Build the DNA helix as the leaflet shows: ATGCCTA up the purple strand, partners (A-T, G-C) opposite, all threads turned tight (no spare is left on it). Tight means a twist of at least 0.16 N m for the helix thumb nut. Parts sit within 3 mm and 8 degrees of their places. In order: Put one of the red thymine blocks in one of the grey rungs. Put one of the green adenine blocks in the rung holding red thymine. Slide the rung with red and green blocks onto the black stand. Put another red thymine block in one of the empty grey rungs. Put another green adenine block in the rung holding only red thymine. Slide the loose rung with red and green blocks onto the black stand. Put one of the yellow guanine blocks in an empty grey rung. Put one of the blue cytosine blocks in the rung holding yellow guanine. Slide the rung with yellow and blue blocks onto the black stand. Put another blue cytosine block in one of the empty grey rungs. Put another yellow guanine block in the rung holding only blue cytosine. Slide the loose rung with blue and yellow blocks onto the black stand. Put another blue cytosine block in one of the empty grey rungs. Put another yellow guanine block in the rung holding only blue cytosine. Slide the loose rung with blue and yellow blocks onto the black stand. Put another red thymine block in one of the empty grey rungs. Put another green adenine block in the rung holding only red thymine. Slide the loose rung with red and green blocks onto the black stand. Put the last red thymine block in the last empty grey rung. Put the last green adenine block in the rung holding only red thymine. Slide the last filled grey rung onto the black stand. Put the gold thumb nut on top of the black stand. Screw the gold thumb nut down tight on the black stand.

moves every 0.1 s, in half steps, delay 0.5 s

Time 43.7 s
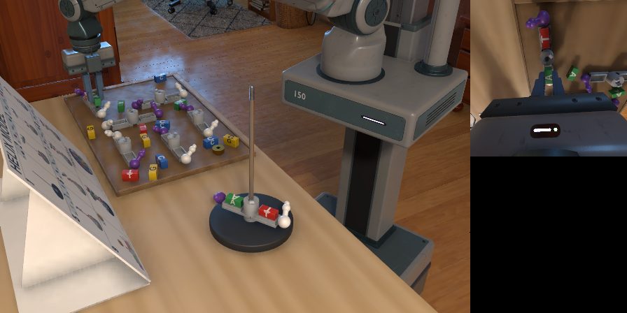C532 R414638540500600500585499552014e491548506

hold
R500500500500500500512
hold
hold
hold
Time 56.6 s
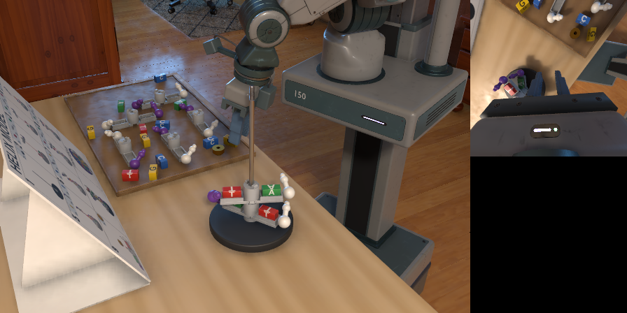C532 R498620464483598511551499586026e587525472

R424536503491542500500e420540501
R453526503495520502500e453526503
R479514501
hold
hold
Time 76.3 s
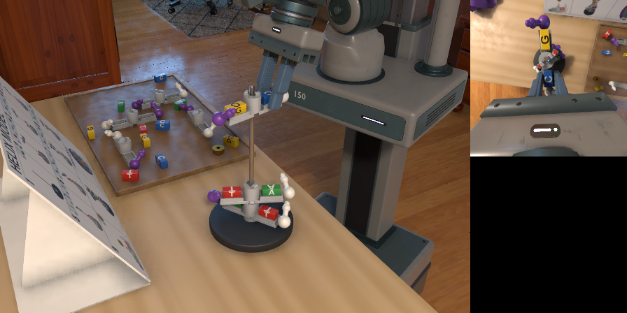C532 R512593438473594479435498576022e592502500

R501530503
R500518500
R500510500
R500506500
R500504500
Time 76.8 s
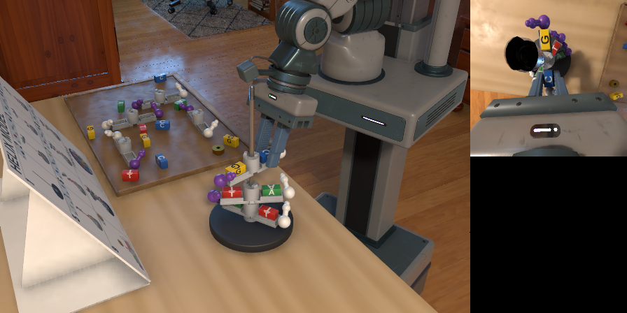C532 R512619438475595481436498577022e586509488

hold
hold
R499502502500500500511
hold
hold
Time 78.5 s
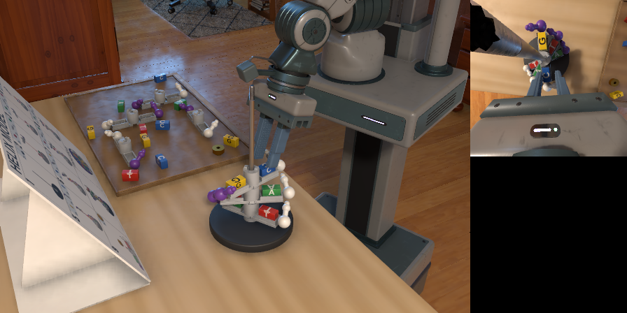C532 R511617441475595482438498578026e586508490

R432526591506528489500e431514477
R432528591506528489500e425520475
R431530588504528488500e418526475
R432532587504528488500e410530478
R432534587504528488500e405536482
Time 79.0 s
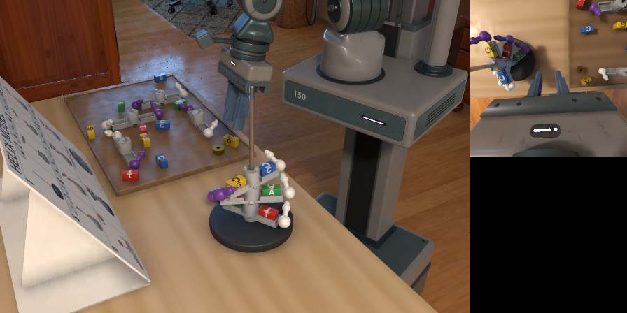C532 R497614467480597491455499589026e576504493

R431536586501526489500e402540489
R432538584501524489500e399544495
R434538583500522491500e402544503
R440536577499518493500
R453526559500512496500
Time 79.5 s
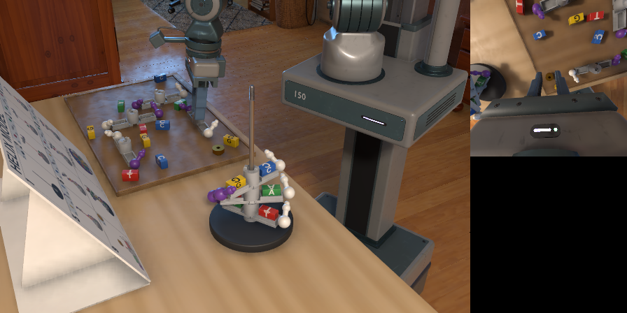C532 R479622491489599499479499598026e555509487

R469516538
R486508518
hold
hold
hold
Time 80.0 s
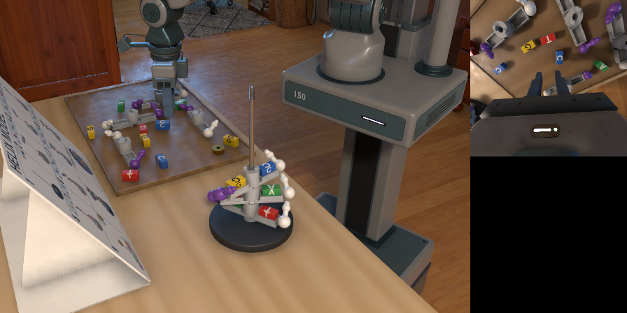C532 R461632514499600501501499600026e528521487

hold
R500518500
R498534499
R498538499501500498500
R500532500
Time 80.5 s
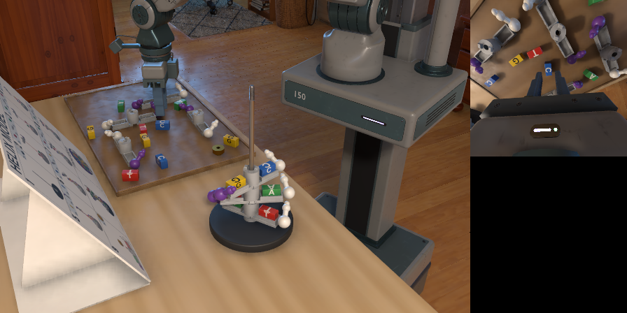C532 R457635519500600501503499600026e523523489

R500520500
R500512500
R500506500
hold
hold
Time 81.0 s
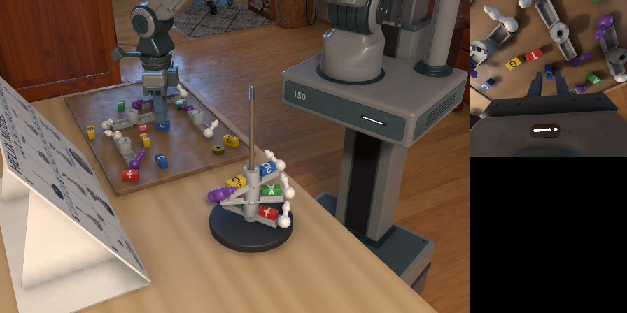C532 R457640519500600501503499600026e520526488

R500500500500500500474
hold
hold
hold
hold
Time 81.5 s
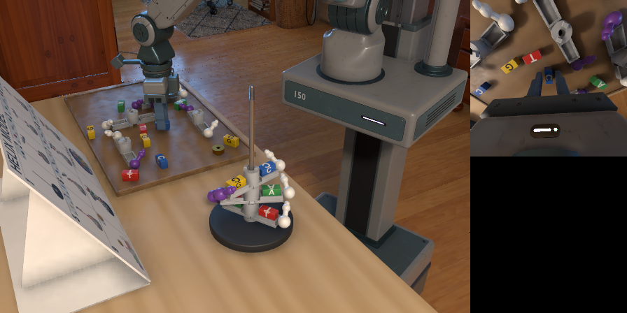C532 R457644519501600501503499600026e518528488

hold
R502480501500496500500e511492497
R504460505500486500500
R513454509500454500500
R519462515501420498500
R522472518501404498500e514450546
R524480519500400500500e512454547
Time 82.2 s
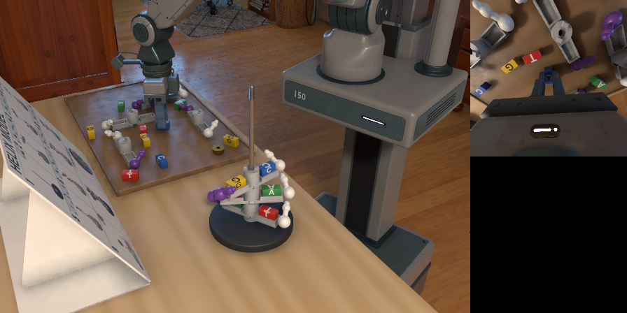C532 R457643519501600501502499600014e518528488

R526486520500398500500e510456550
R526488520500400500500e509460552
R526494520500400500500e506464553
R527498521500400500500e505468555
R529502522500402500500e504472554
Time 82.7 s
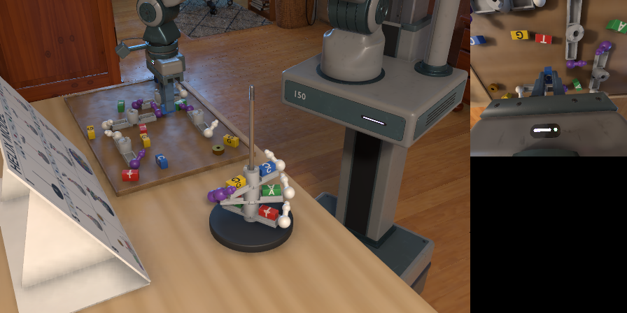C532 R461633522501600502445499583014e523517495

R529504522500408500500e504476549
R527506518500430500500
R520506513500456500500
R511504508501478498500
hold
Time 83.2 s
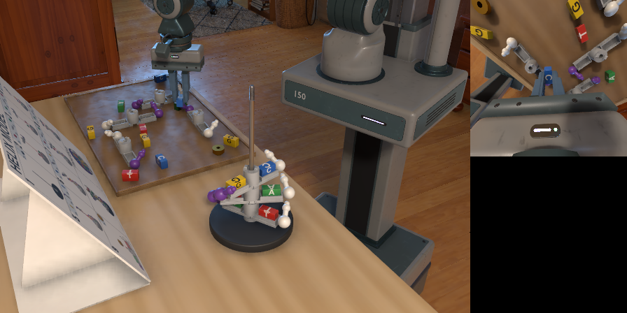C532 R469632527500600501400500505014e525507509

R500500500500500500500
R500500500
hold
hold
R502520501
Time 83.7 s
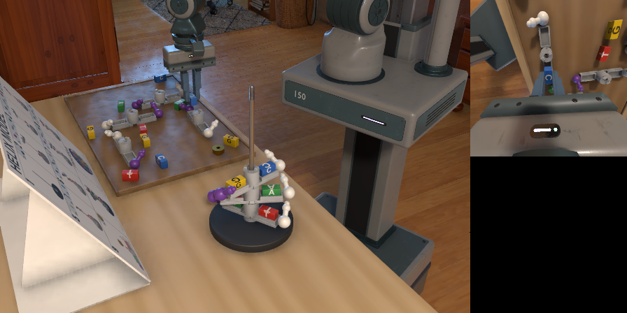C532 R474633531500600501409500459014e525503518

R503538499
R501542498
R501532498
R502520501
R500512500
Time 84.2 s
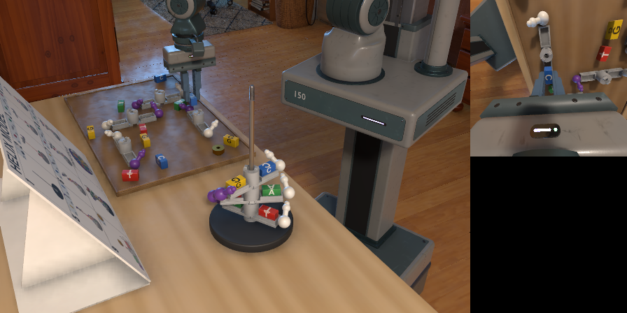C532 R474633531500600501409500459014e525503518

hold
hold
R500502500500500500512
hold
hold
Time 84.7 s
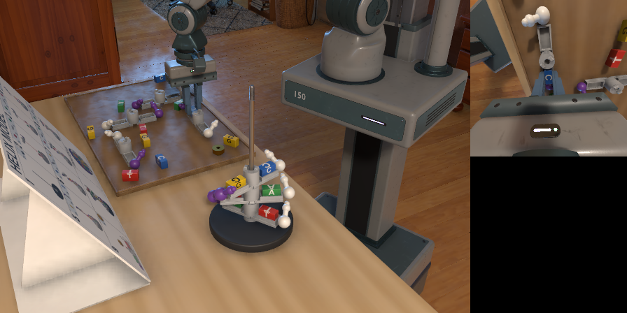C532 R474642531500600501409500459014e519507518

hold
hold
hold
R495480497500502500500
R487462495500510500500
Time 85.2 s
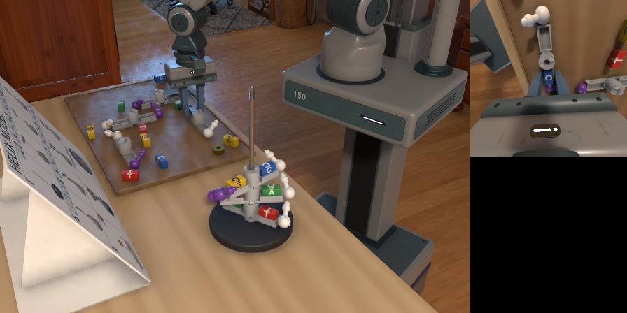C532 R474642531500600501409500459026e518507518

R470458489500542500500e521498473
R450464483500574500500e509514453
R443474479500590500500e498526447
R445482480500594500500e491534448
R447490481500594500500e486538450
R448494479500594500500e482542452
R448496482500594500500e483546455
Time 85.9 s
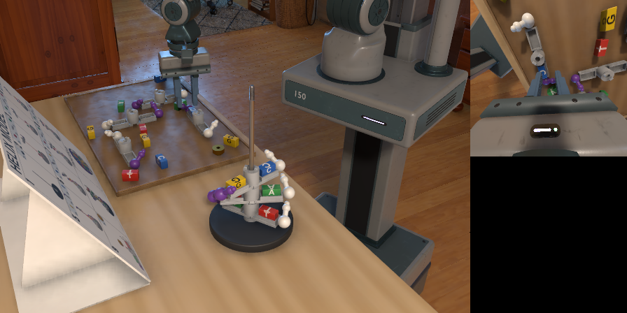C532 R470635529500600501402500480026e522506515

R450498483500594500500e482548457
R451498481500592500500e481548459
R451500481499594502500e481550463
R451502481499594502500e481552467
R451502481500594500500e478552473
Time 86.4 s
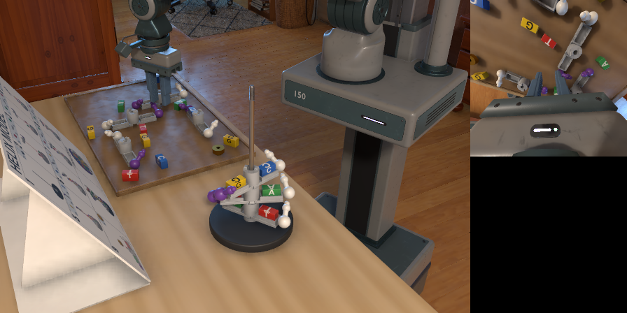C532 R455632524501600501422500562026e520515502

R448502482500594500500e475552478
R448504482500594500500e473554482
R447504481499594502500e472556485
R445506480499592502500e471556491
R441510478499590502500e467558499
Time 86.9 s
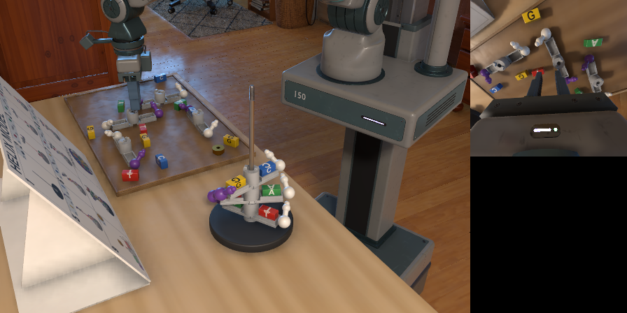C532 R441631519500600501498499600026e515528491

R440512480500584500500e465556507
R450510483500562500500e468546510
R464510488499534502500
R480504494499514502500
hold
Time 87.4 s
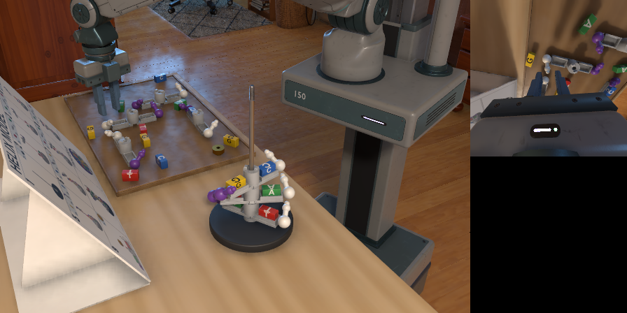C532 R427633514500600501575499566026e507543486

R500500500
R501500498
hold
hold
R499516502
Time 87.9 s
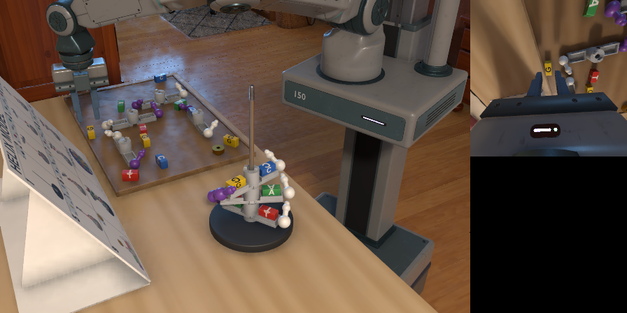C532 R417635511500600501595499532026e500554488

R497534501
R497538501
R500532500
R502522501
R500514500
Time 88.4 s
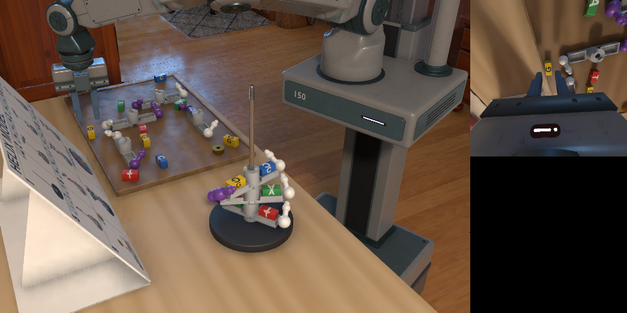C532 R417635511500600501595500532026e500554488

hold
hold
R500500500500500500474
hold
hold
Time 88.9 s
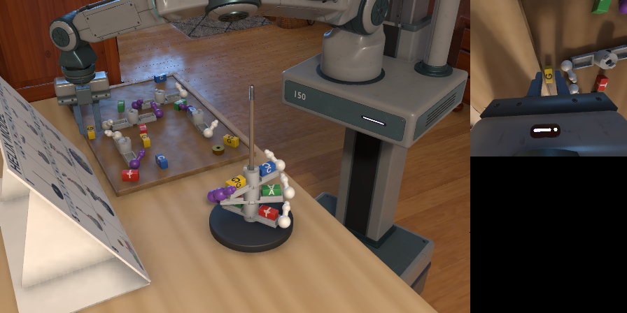C532 R417644511500600501595500532026e499558488

hold
hold
hold
R504478502
R512454502e515474492
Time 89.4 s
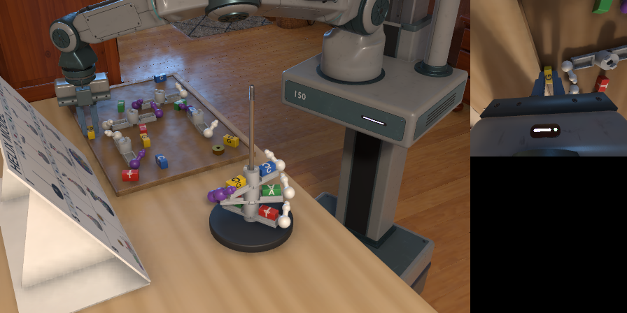C532 R417644511500600501595499532014e498558488

R543436504500498500500
R576434506500496500500
R600446507500496500500
R613464509501496498500e585434463
R619480510501496498500e587444467
R620490508501496498500
R621498511503496499500
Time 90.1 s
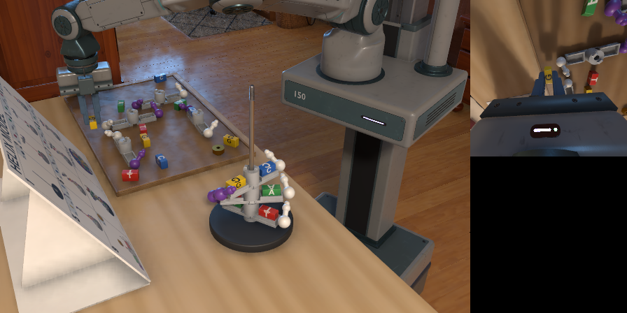C532 R421636512500600501594500533014e503552486

R621506511503494499500
R616516511e574464489
R608524509501496498500e564474490
R578526507e543484495
R547522504e522494498
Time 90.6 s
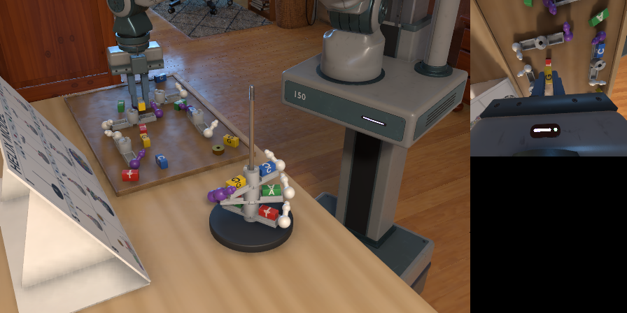C532 R450627513499600500593500537014e525534478

R521514502e508500497
Re501500498
hold
hold
hold
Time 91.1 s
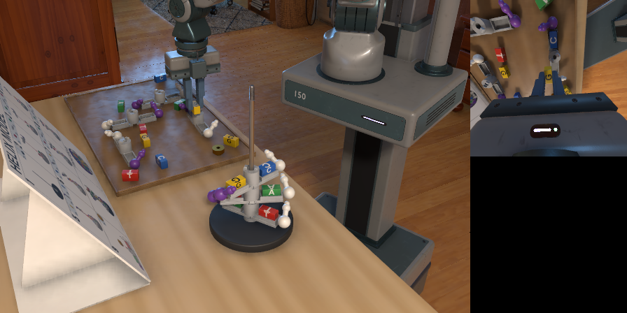C532 R478631515499600501591500540014e543525476

R500520500
R501540498498500499500
R500540500
R500530500
R502520501
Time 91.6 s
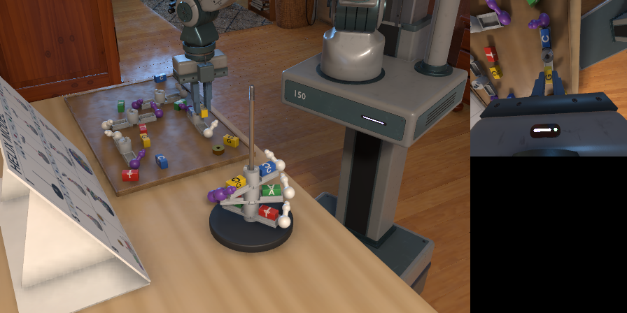C532 R481632516500600502591499540014e544525475

R500512500
R500506500
hold
hold
R500500500500500500512
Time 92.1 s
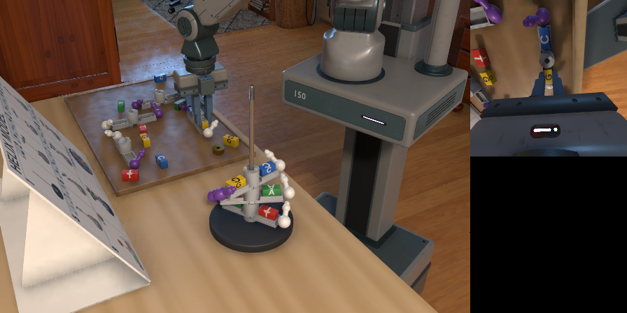C532 R481641515500600501591499540014e539528474

hold
hold
hold
hold
hold
R501486498502500501500e513500496
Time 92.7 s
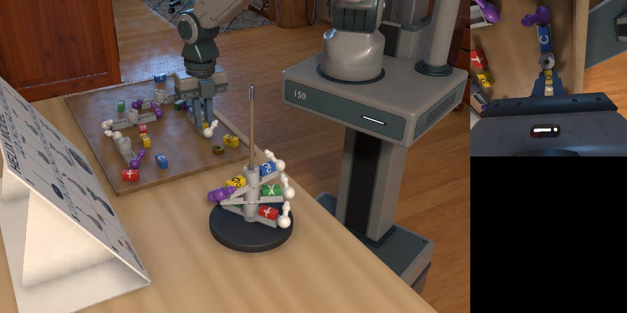C532 R481642515500600501591499540023e539529474

R502474496505500503500e532498490
R500472500524500510500
R496474507541500517507
R497480505538500518500
R498486504527500514500
R498492504514500507500
hold
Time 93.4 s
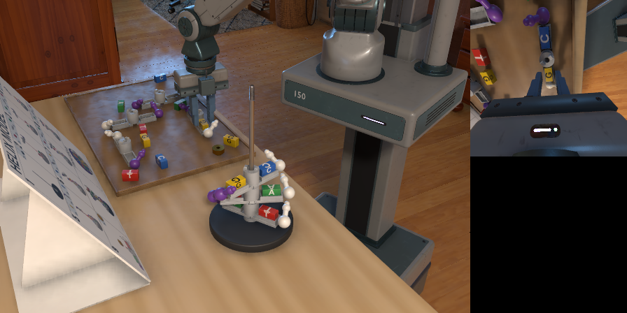C532 R481639515499600503591500540026e542529473

hold
hold
hold
R499522502501498498500
R499540502
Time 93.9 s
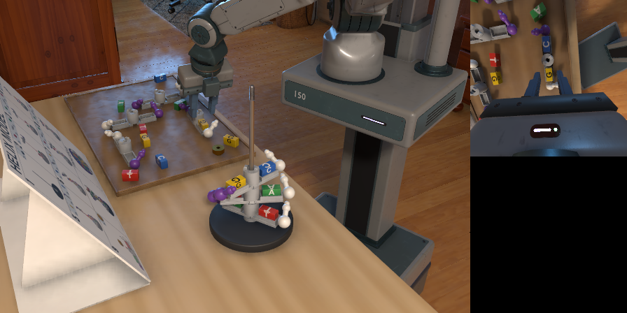C532 R481634516487595529591500540033e559538463

R500544500e483526489
R500536500
R500526500
R500516500
hold
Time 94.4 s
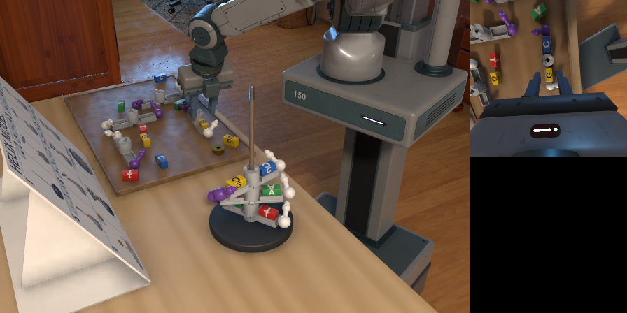C532 R481636516487595529591499541033e558539463

R500502500
hold
R500500500500500500467
R500500500
hold
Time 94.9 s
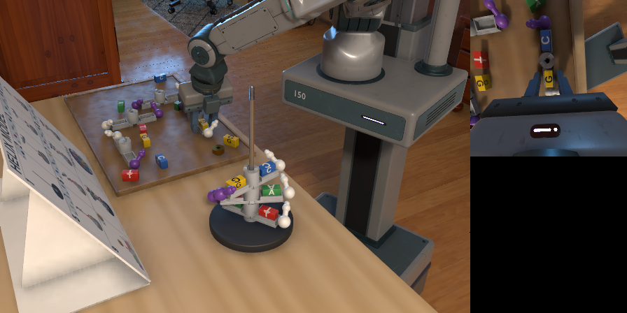C532 R481644517488595530591499541033e554543461

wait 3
R501478498500498500500
R502452492500490500500
R508422477500468500500
R512400459501442498500e579420539
R517396446502426501500
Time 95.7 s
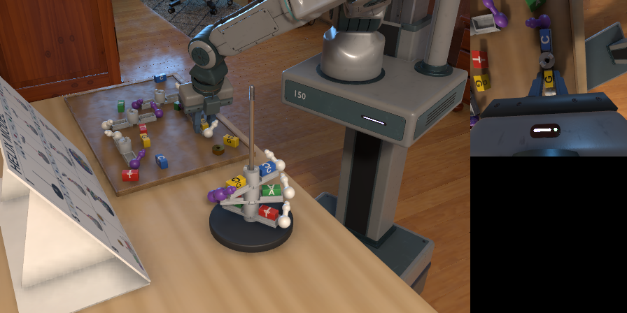C532 R481645516488595530591499541022e554543461

R520404436502422501500
R523412431502418501500
R523416426500414500500e567418589
R526420423500412500500
R528424420500412500500
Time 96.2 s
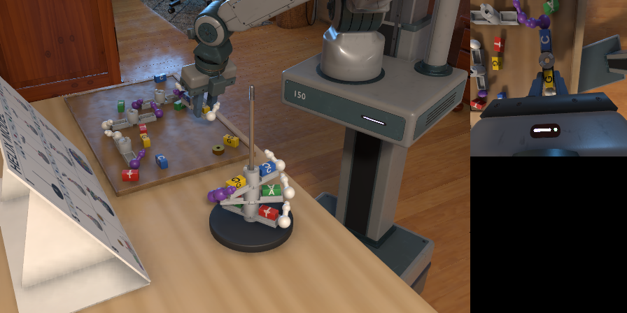C532 R482629511482595526579499562022e565531467

R529426418500412500500
R530428416499414502500
R534432414499414502500
R537436411500414500500e474460581
R539440408500416500500e462470564
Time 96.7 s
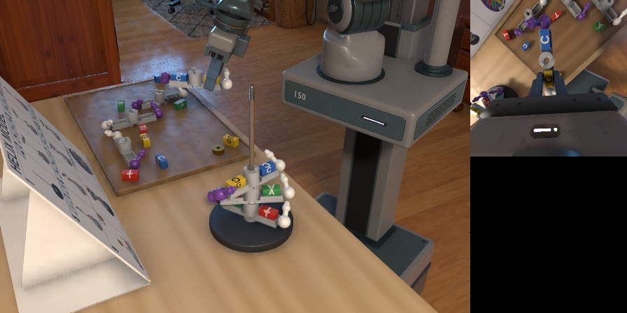C532 R488605492468595506512498599022e585508489

R542444402498420499500e456478545
R544452399498426499500e459490517
R542464402498434499500e473502486
R533486423498458499500
R522502448498482499500
